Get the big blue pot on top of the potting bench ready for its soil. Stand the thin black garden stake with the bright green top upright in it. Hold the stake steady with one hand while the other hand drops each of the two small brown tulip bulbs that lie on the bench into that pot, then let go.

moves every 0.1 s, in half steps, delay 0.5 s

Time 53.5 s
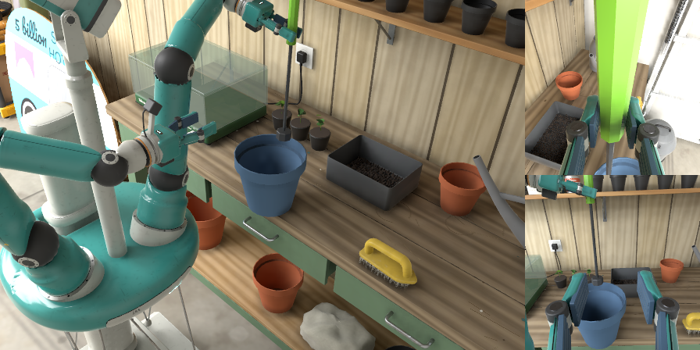C537 R468654496569500572572500431050e357643451 L519634572582532452451494413024e448640537

L468572469503526500500
R500498506 L467566468502526499500
R506496529 L467558468502524499500
R514496556 L468550469503520497500
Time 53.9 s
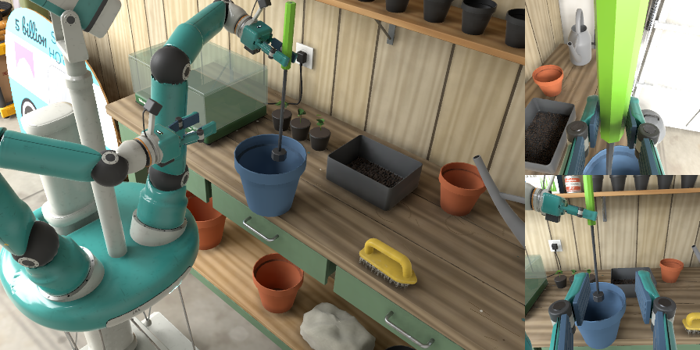C537 R468654496569500572572500431046e357643451 L516649569575531441440493420024e446640537

R522494581 L470546471503518497500
R528494597 L471544472503518497500
R534496602 L476538478504514499500
R539496598 L483528486503510500500
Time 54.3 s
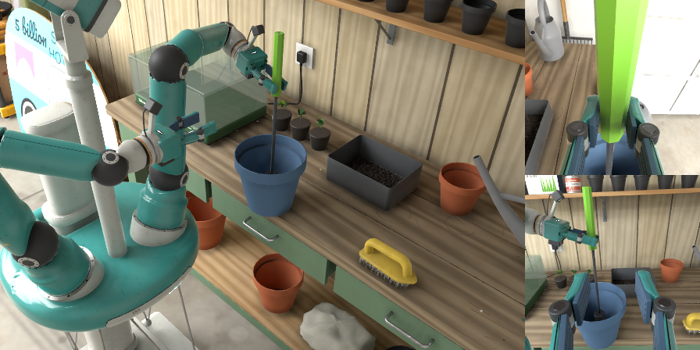C537 R468654497569500572572500431046e357643451 L509667561562530427425495434024e445640538

R541496588 L488522489502508499500
R540496578 L492518491
R535496562 L495518494502504499500
R526496543 L495516497
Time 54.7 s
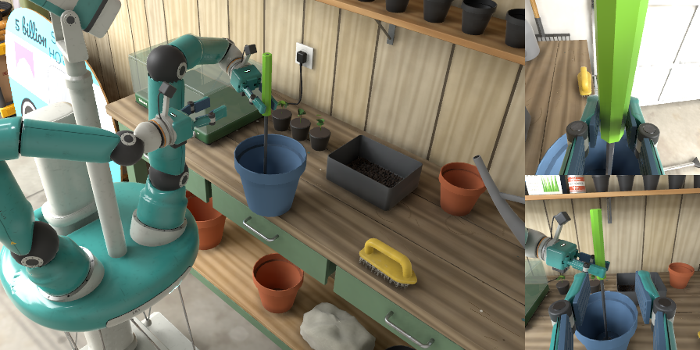C537 R474654515569500572572500431046e363641454 L503677555552530420417499445024e444640538

R514494522 L496508498
hold
hold
hold
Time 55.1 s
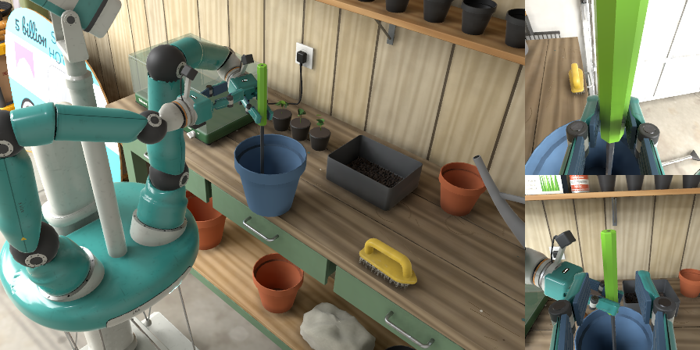C537 R482654533569501572572500431046e376640462 L500683553549531418414500449024e443640539

R513498512
R526498528
R533500535
R534500534
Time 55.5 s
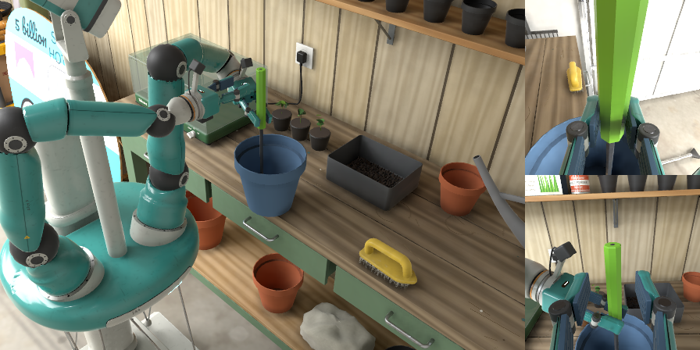C537 R485653537569500572572500431046e381641465 L500684552548531418414501449024e443640539

R533498532
R530496532
R527498529
R521498522502500499466 L500498500500502500500
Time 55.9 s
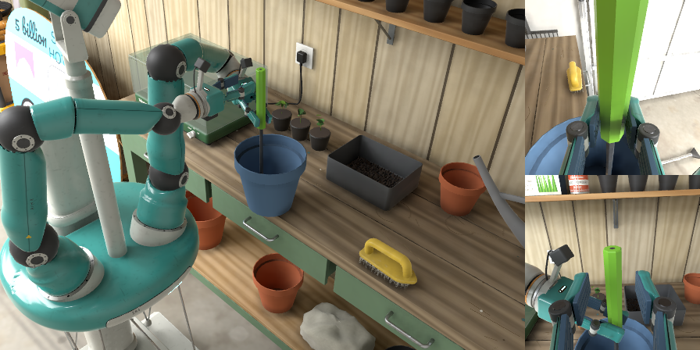C537 R487653540569500572572500431046e384641467 L500684552548531418414501449024e443640539

R511496509
R503496503
hold
hold
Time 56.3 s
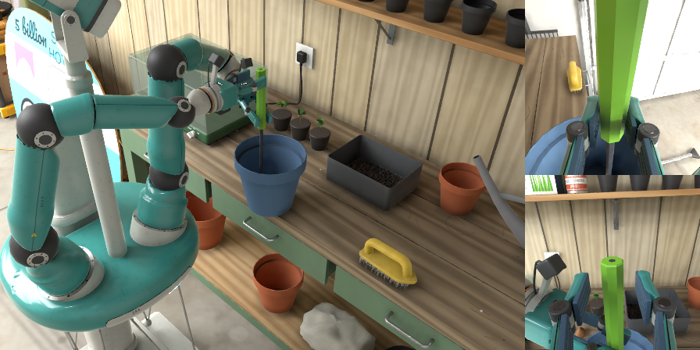C537 R495653548569500572572500431046e391643473 L500684552548531418414501449024e443640539

hold
R500498500
hold
hold
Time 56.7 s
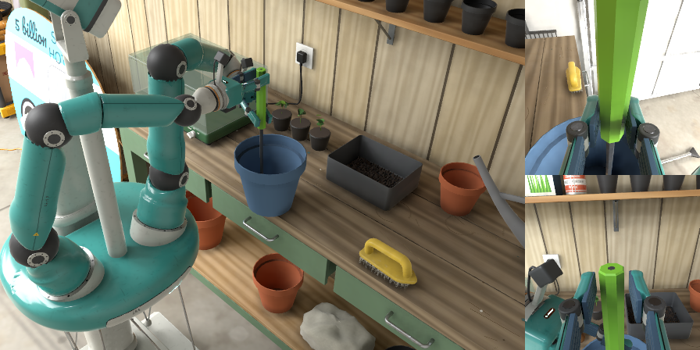C537 R498653550569500572572500431027e394644475 L500684552548531418413501450024e443640540

L500500500500500500540
hold
hold
L500498500
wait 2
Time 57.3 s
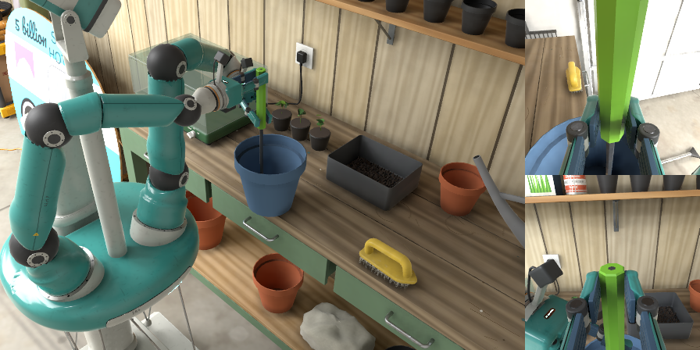C537 R498653550569500572572500431023e394644475 L500684552548531418413501450024e443640540

hold
hold
L490500513507500505500
L479500537518498511500
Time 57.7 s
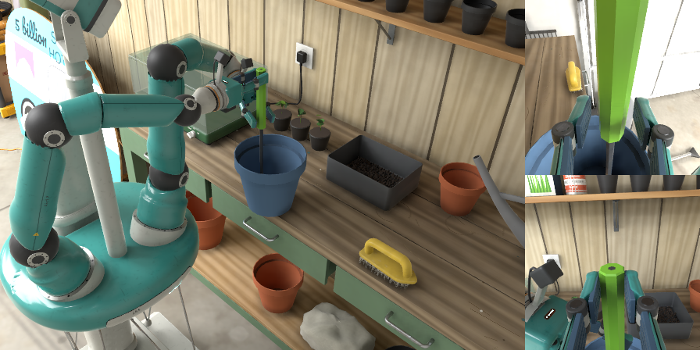C537 R498653550569500572572500431023e394644475 L500685552548531418413501450043e443640540

L475504560523498515500
L483510572523498515500
L505522580519494513500
L533534585515488508500
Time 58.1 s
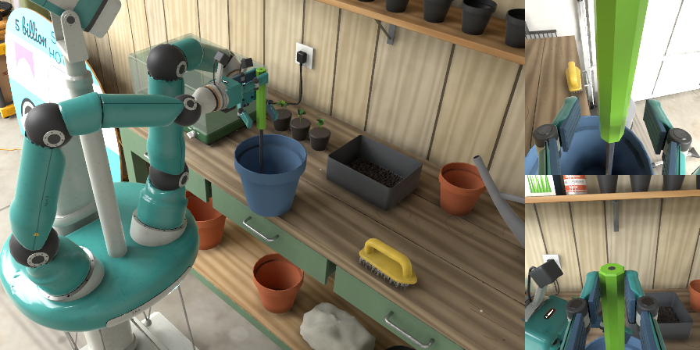C537 R498653550569500572572500431023e394644475 L500685552547531418413501450064e443640540

L551544585511486507500
L560546586508484506500
L560548586508482506500
L557552585510482505500
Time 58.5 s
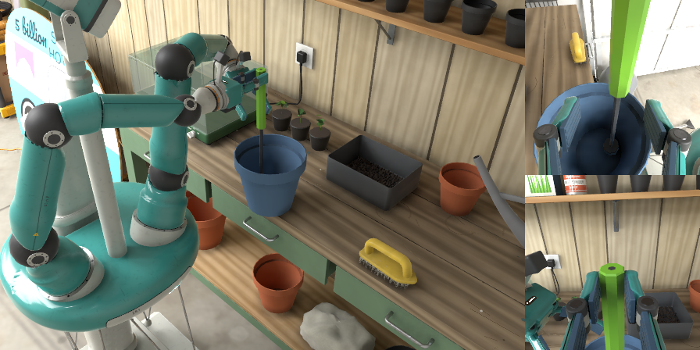C537 R498653550569500572572500431023e394644475 L496686565545548425414500448064e448640541

L550562578508482504500
L540574571507482505500
L524588559509478508500
L504600541512472511500
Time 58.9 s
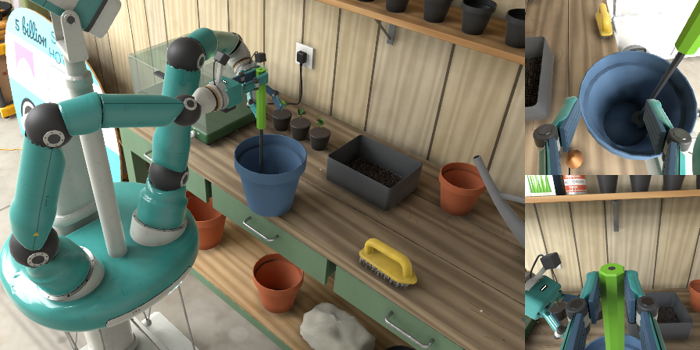C537 R498653550569500572572500431023e394644475 L506696583549556434420499440064e452642556

L486600520512470511500
L473592505510470512500
L469576497510474512500
L472556495508480509500
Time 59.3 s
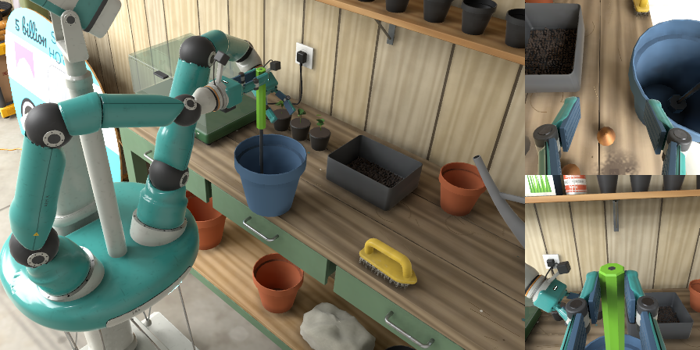C537 R498653550569500572572500431023e394644475 L516710600554562443428500431064e458647570

L482534494504488507500
L492514496
hold
hold
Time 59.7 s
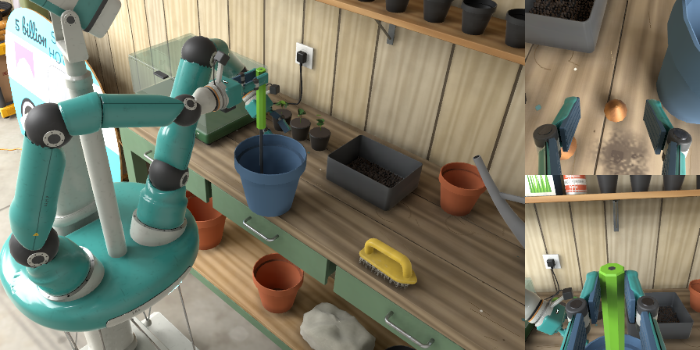C537 R498653550569500572572500431023e394644475 L512731603559570460444500417064e459648572

L509516495
L518534490
L522546486
L525548486
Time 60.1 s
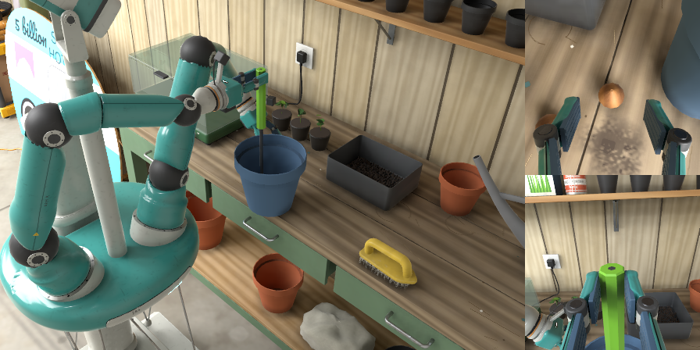C537 R498653550569500572572500431023e394644475 L509738602559573466450500413064e458647571

L524548485502500499500
L522546486
L519538489
L515528493
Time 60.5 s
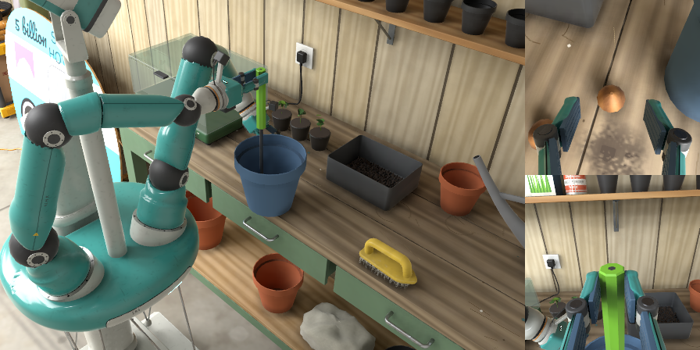C537 R498653550569500572572500431023e394644475 L511743601559573466450500413064e459648573

L507514496
hold
hold
L500496500500500500467
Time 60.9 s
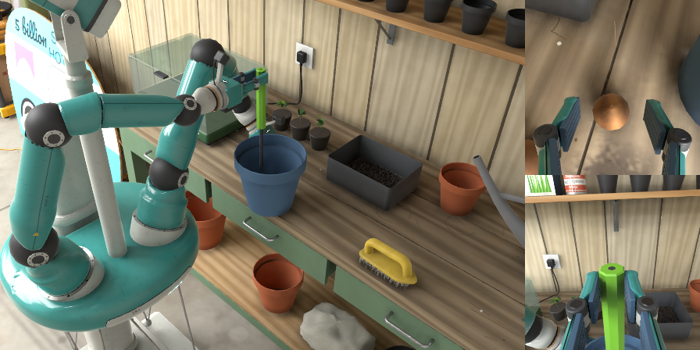C537 R497653550569500572572500431023e394644475 L517753598559573466450500413064e463652578

hold
L500498500
hold
hold
hold
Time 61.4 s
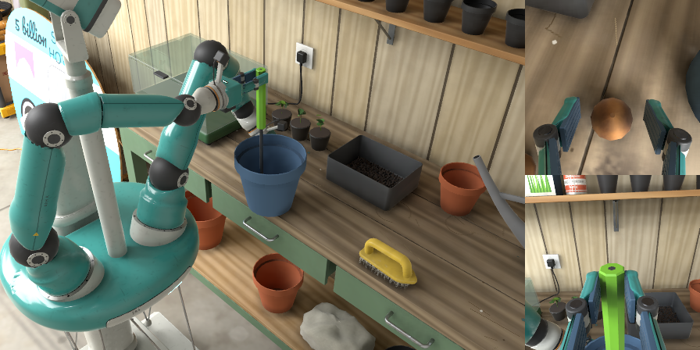C537 R497653550569500572572500431023e394644475 L518756597559573466450500413064e465654580

hold
hold
L497470503
L492438506
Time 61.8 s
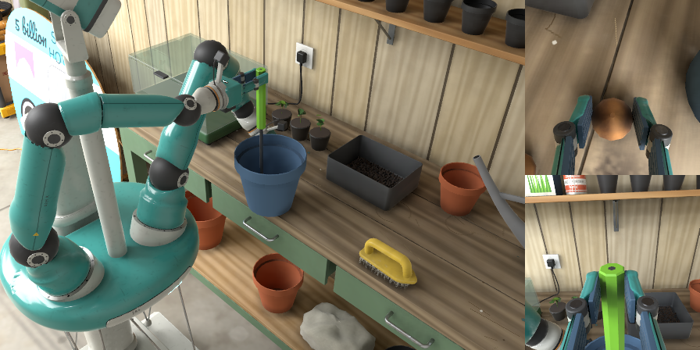C537 R497653550569500572572500431023e394644475 L518756597559573466450500413041e465654580

L488410508500508500500
L486394512500518500500
L485388516500526500500
L482390516497530500500
L481390511497532500500
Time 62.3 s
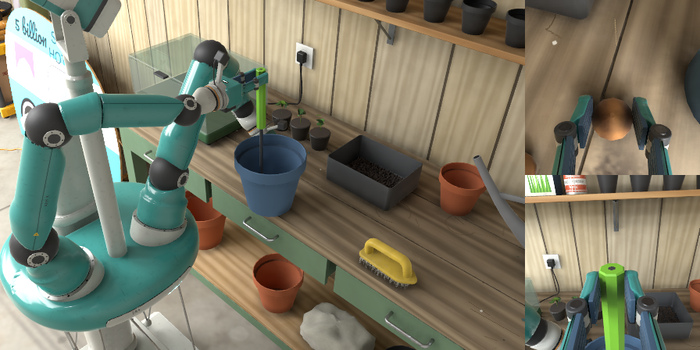C537 R498653550569500572572500431023e394644475 L518754597559573466450500413040e464653579

L482390500499534498500
L479398473499534498500
L478412443497536500500
L477438414497536500500
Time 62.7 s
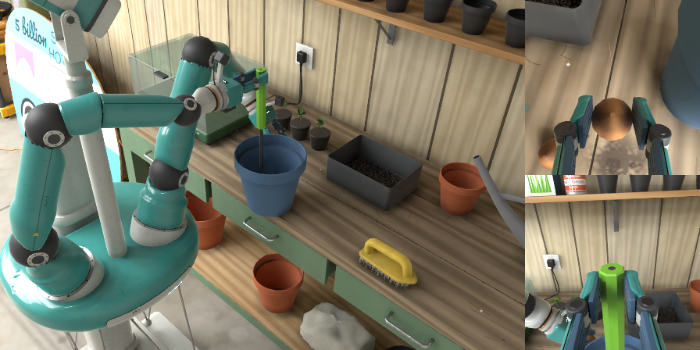C537 R498653550569500572572500431023e394644475 L515733600555573460441501419040e459647570

L480466399497536500500
L484496401497532500500
L491520413499526498500
L498544436499514498500
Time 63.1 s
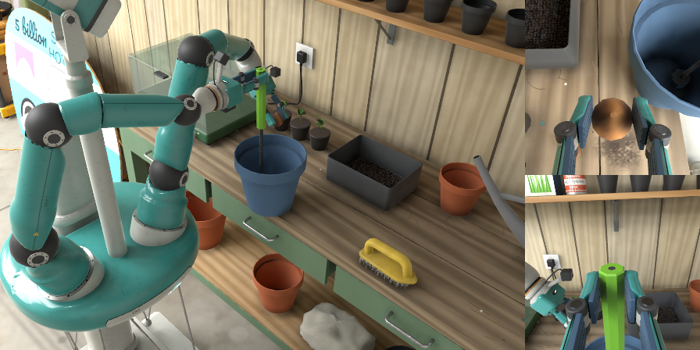C537 R498653550569500572572500431023e394644475 L510711599545573448424501435040e457645567

L503558458
L506558474
L506548482500500500518
L504526492
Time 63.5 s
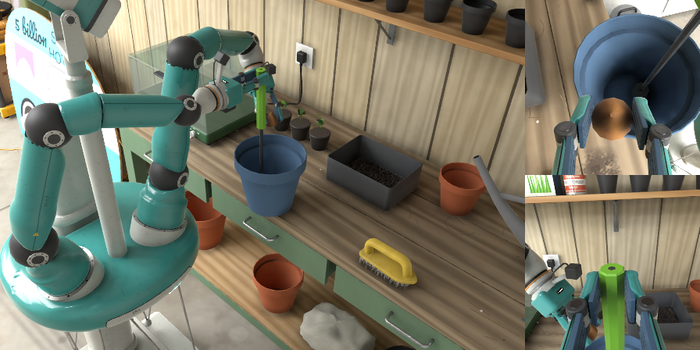C537 R498653550569500572572500431023e394644475 L506703579530573438410500456040e451642557

L500508497
L500498500
hold
hold
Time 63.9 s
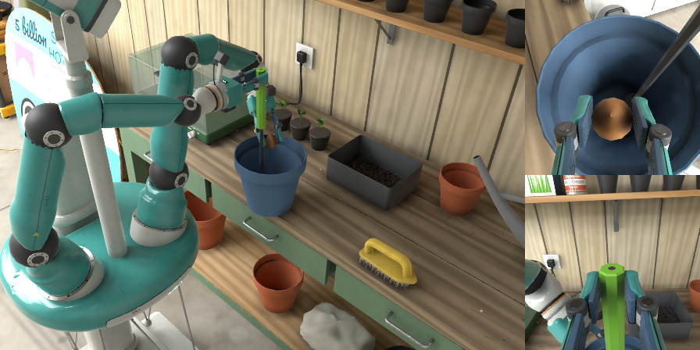C537 R498653550569500572572500431023e394644475 L506712569527572436408500462040e449641556

hold
hold
hold
hold
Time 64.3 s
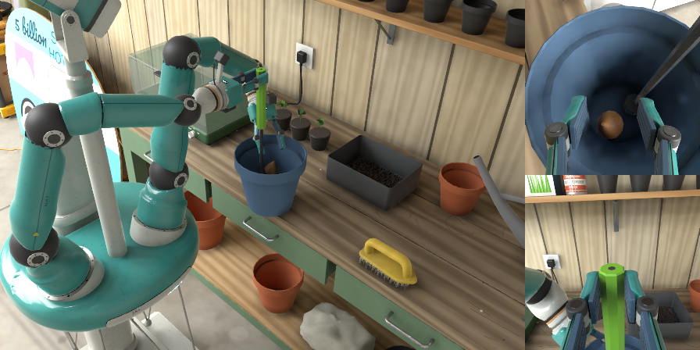C537 R498653550569500572572500431023e394644475 L507718568527572436408500462057e450642557

hold
hold
hold
L496470508
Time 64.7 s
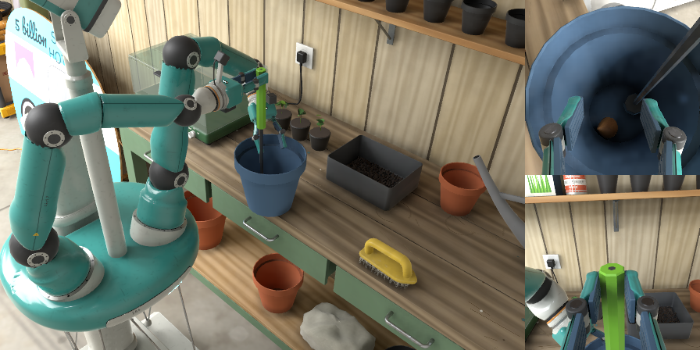C537 R498653550569500572572500431023e394644475 L507718568527572436408500462058e450642557

L491442521
L487430534
L485436544498496501506
L487456550498484501500
L487480550498472501500
L487496550500464500500
L487504550500462500500
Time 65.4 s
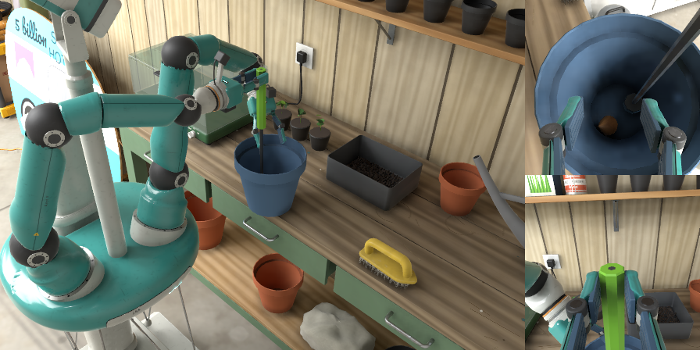C537 R498653550569500572572500431023e394644475 L507713569527572436408500462058e449641556

L490510550500464500500
L492514549500464500500
L495518549501464502500
L496522548501464502500
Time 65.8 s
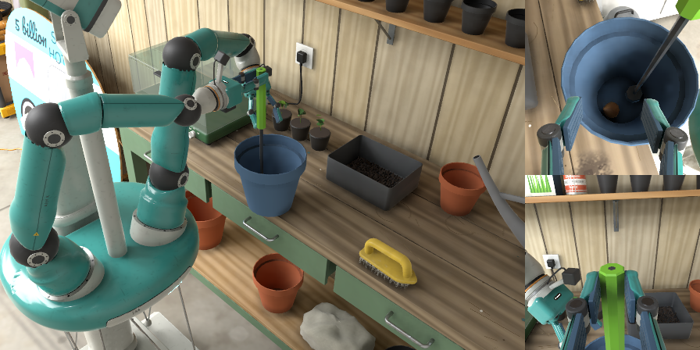C537 R498653550569500572572500431023e394644475 L503702580533572439412500452063e450641554

L499526545501462502500
L502530543501462502500
L504532539500464500500
L506534537500464500500
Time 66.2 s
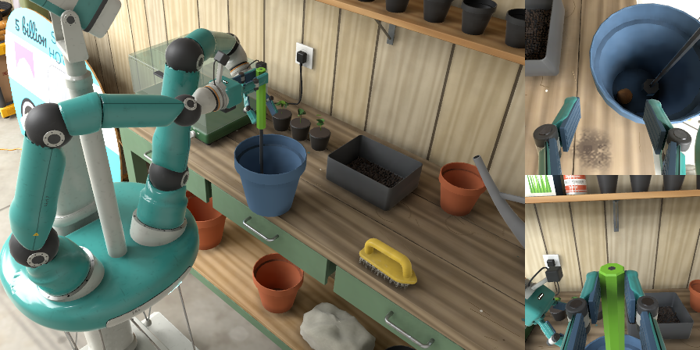C537 R498653550569500572572500431023e394644475 L501704589547572449427500432064e452642554

L507536536501464502500
L509538535503462500500
L510540531503462500500
L511540528501464502500
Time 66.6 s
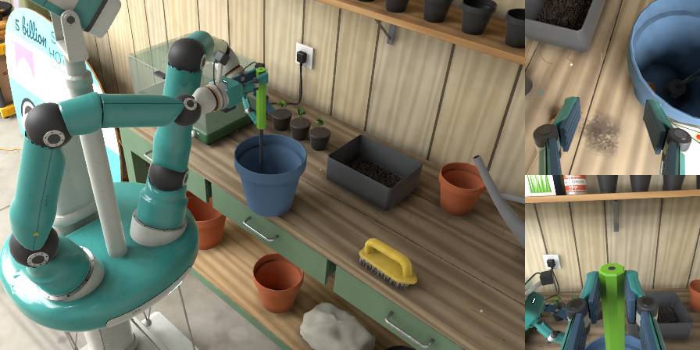C537 R498653550569500572572500431023e394644475 L501710600560572466451499413064e453642554

L511538528500464500500
L512540529500462500500
L512542527501462502500
L514540525501464502500
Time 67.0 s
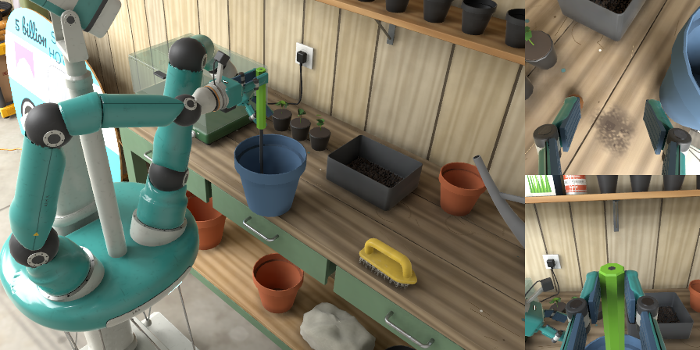C537 R498653550569500572572500431023e394644475 L502719608567572483476500403064e454642555

L514538522500466500500
L511534519500470500500
L505520512501480502500
hold
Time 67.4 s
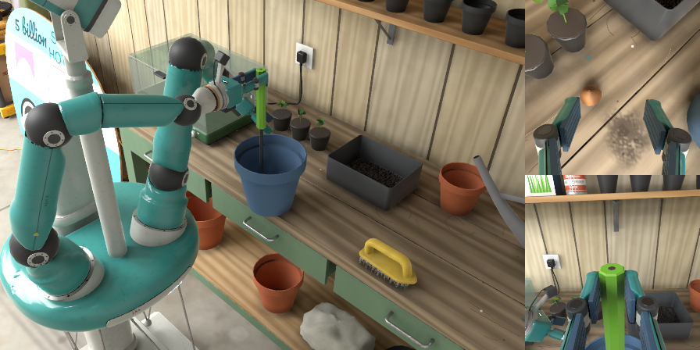C537 R498653550569500572572500431023e394644475 L505728615569572502503499400064e454642557

hold
hold
L500498500
hold
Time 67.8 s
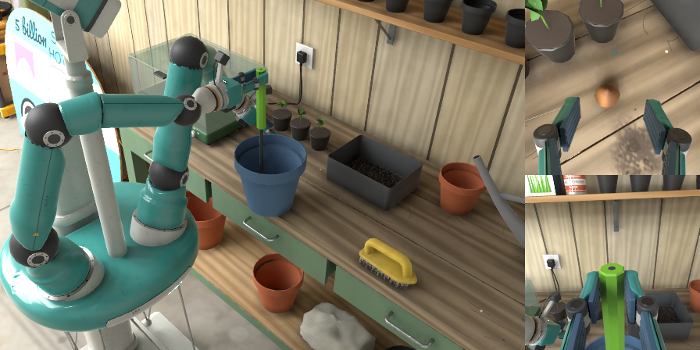C537 R498653550569500572572500431023e394644475 L508737620566573519528499404064e454643560

hold
L508516504
L519534507
L526546509
L526548509
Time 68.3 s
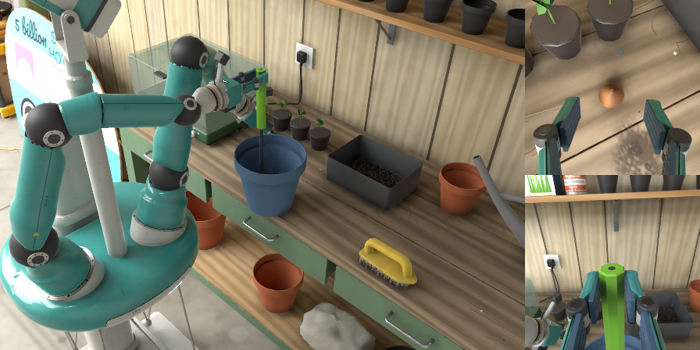C537 R498653550569500572572500431023e394644475 L508737620565573521531500405064e454643560

L525548508
L525546508
L522540507
L516530507
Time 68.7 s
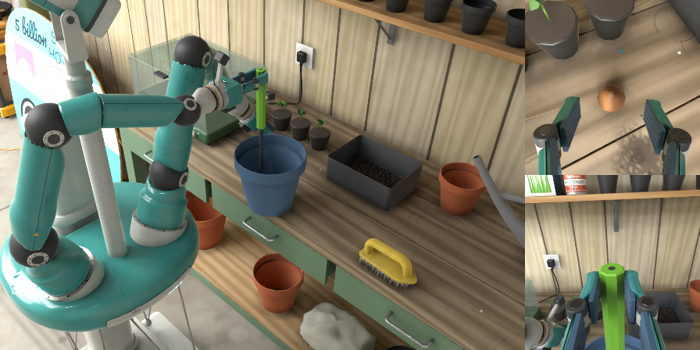C537 R498653550569500572572500431023e394644475 L510743621565573521531500405064e455644564

L508514504
hold
L500496500500502500500
L500496500500502500467
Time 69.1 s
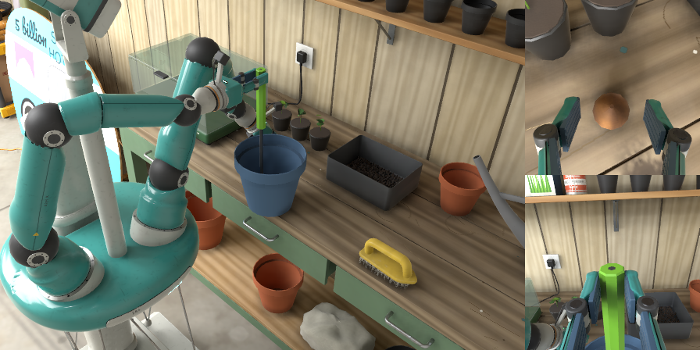C537 R498653550569500572572500431023e394644475 L516753623565573521531500405064e461649574

L498498501
hold
hold
hold
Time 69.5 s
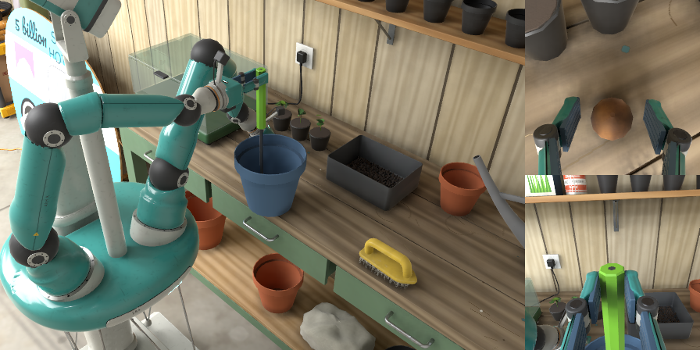C537 R497653550569500572572500431023e394644475 L518756623565573521531500405064e464652578

hold
hold
hold
hold
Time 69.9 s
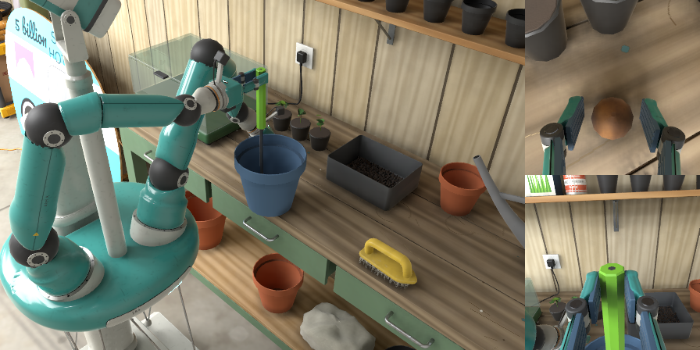C537 R497653550569500572572500431023e394644475 L518756623565573521530500405051e464652578

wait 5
L497472497
L495442494
L494424487500508500500
L496422477500518500500
L498426470500528500500
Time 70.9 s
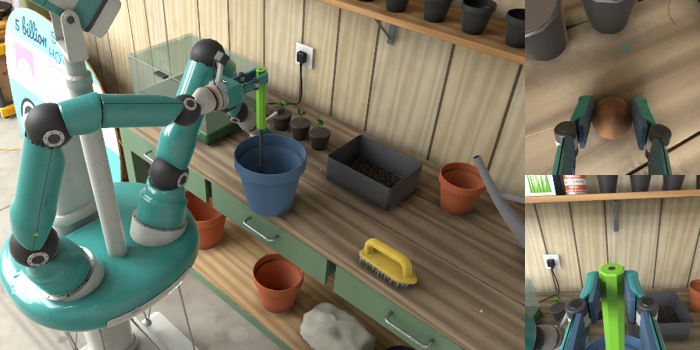C537 R497653550569500572572500431023e394644475 L517756623565573521530500405040e464652578

L500430466499534498500
L502432462499536498500
L502434462500536500500
L502434459500536500500
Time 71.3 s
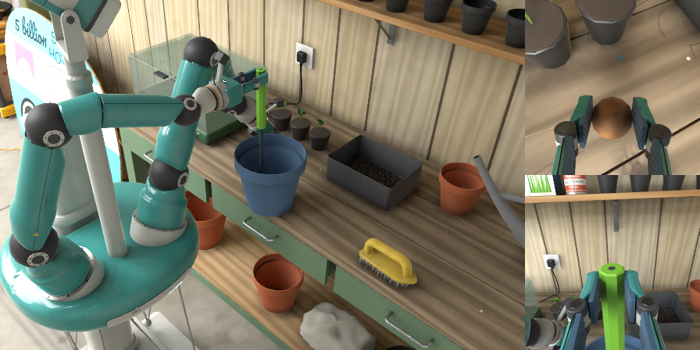C537 R497653550569500572572500431023e394644475 L517746622565573520528500404040e459647570

L502434459499536498500
L501436457499538498500
L499438456497538500500
L500440453499536498500
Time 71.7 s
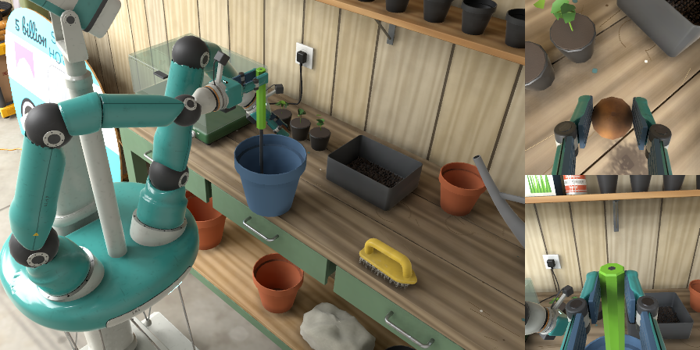C537 R498653550569500572572500431023e394644475 L516733616568573507510500400040e454643561

L500444453499536498500
L498454457499536498500
L497466463499536498500
L497474466499536498500
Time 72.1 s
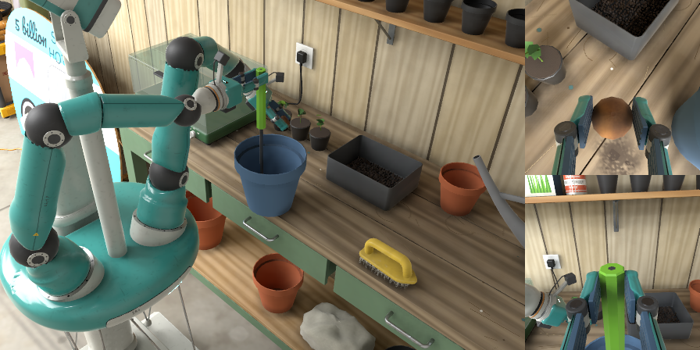C537 R498653550569500572572500431023e394644475 L516718606567573487480501402040e452642555

L496478464498536501500
L496482461498536501500
L495488460499536498500
L493492461499536498500
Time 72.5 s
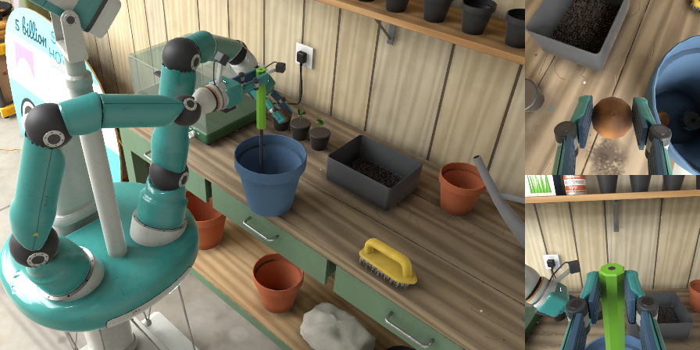C537 R498653550569500572572500431023e394644475 L516707596562573469455500411040e450641553

L493496461499536498500
L493500461500536500500
L493504461500534500500
L493508461499534498500
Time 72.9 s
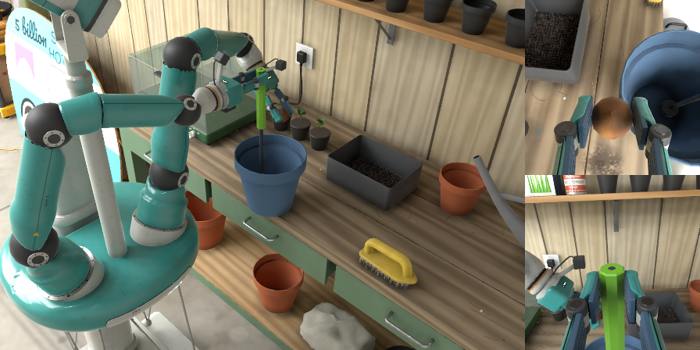C537 R498653550569500572572500431023e394644475 L515702588551573454433500426040e450641555

L496514461497532500500
L499528456498520501500
L504540452
L505550454
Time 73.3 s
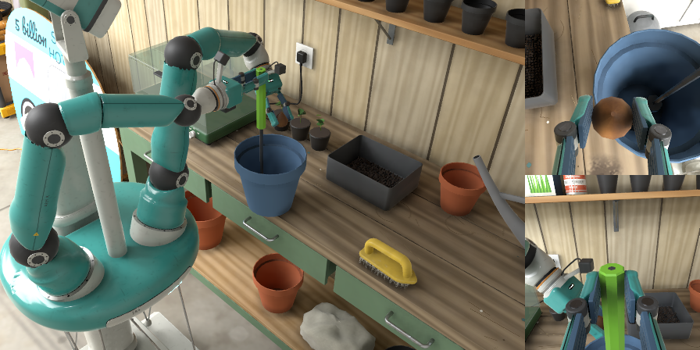C537 R498653550569500572572500431023e394644475 L514702580537572442416500446040e451642557

L506554461
L508550469
L507538478500500500515
L502520487
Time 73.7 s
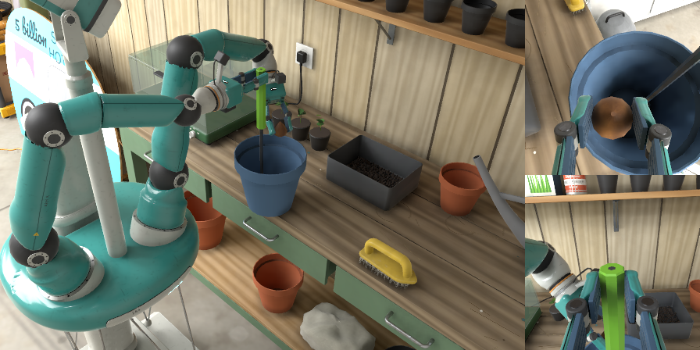C537 R498653550569500572572500431023e394644475 L513704572525572435406500465040e451642559

hold
L500498500
hold
hold
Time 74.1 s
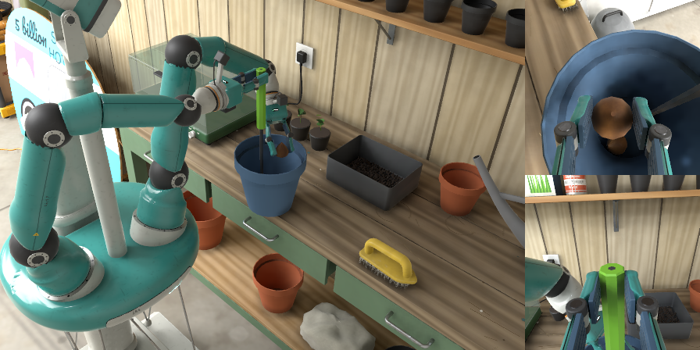C537 R498653550569500572572500431023e394644475 L515717562524572434406500466040e451642560

hold
hold
hold
hold
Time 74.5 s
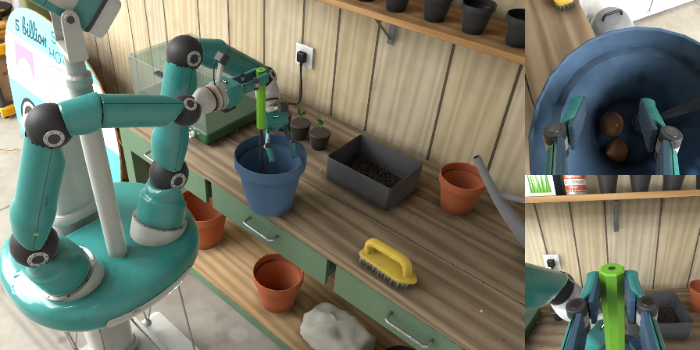C537 R498653550569500572572500431023e394644475 L515720560524572434406500466055e451643561

L496478517503490500493
L490458532506480500500
L480452538508474504500
L473458539510472505500
L469468537512470508492
